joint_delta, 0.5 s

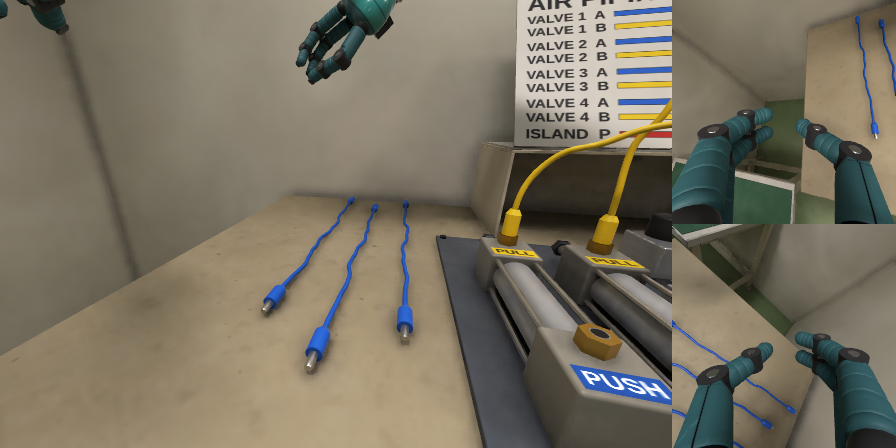R joints 109 80 -74 85 125 -53 16, 644 -211 285, 43 60 -67, 86 -4 51, 24, tips 0 -21 145, 12 20 147, -12 20 146. L joints 96 52 -40 127 56 -104 126, 518 74 290, 72 -15 -68, -54 -74 -40, 24, tips 0 21 146, 12 -20 146, -12 -20 146. Torso joints 423. Base. Head -25 20. Camera 186 -39 196, 85 -40 -34, -42 -91 0

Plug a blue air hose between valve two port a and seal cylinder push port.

R485465480378488327280499t500500500i500500499m500500500 L629370319397619519672501t500500500i500499500m500499500 B500500500 E500500
